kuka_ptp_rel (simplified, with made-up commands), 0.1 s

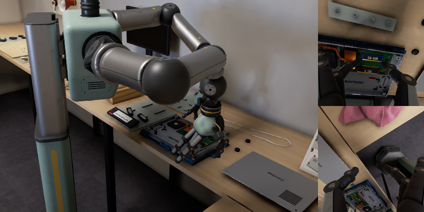R joints 139 78 -138 135 -85 6 -37, 354 -382 960, 0 -1 -100, -100 0 0, 59, tips 0 -39 145, 23 102 129, 0 38 146, -23 103 129. L joints 99 7 -117 90 -62 7 -66, 521 0 857, 3 -2 -100, 52 -86 4, 52, tips 0 36 145, 23 -102 129, 0 -34 147, -23 -101 131. Torso joints 728. Base. Camera -44 -1178 1532, 26 87 -42, 96 -28 2

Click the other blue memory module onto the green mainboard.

R: PTP_REL {A1 0.11, A2 0.05, A3 0.04, A4 0.01, A5 -0.11, A6 0.09, A7 -0.03}
R: GRIP(60.6)
L: PTP_REL {A1 0.27, A2 2.76, A3 0.05, A4 0.37, A5 -0.34, A6 0.42, A7 5.16}
L: GRIP(54.2)
L: SET_middle({middle_x 0.0, middle_y -1.0, middle_z 0.0})
